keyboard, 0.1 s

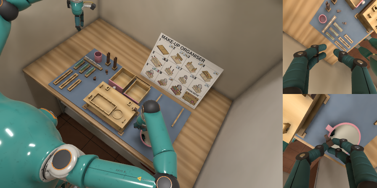R 172 904 371, 6 100 6, 99 -7 12, 0, tips 0 -10 144, 12 13 147, -12 1 143. L -195 694 810, -1 100 0, 8 0 -100, 16, tips 0 17 145, 12 -16 146, -12 -16 146. Base. Camera 1020, 15 84 53, 98 -17 0

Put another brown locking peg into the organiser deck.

R> a19 r5 w3 i1 q5
